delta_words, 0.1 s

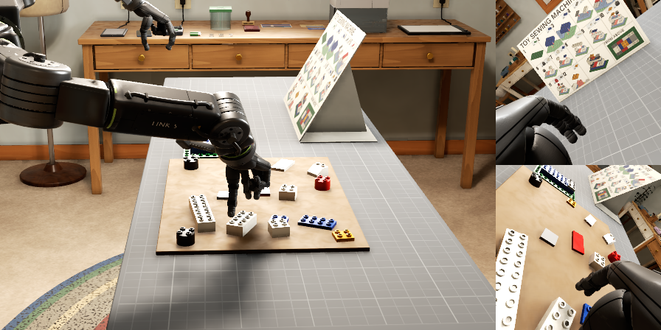R -8 506 1277, 0 100 0, 39 0 92, 81, tips 13 -8 104, 20 84 106, 5 87 105, -8 33 56, -18 33 50. L -232 362 2010, 0 100 0, -95 0 -31, 44, tips 13 -11 104, 20 -67 105, 5 -67 105, -9 -34 55, -18 -32 50. Base. Camera 565, 0 32 95, 100 0 0

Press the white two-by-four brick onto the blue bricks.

R left 2 down 23 away 1 tipaway 0 close 8t500503501i500498499m500495500r500500500l500500500 L right 0 open 1t500500500i500500500m500500500r500500500l500500499 B500500500
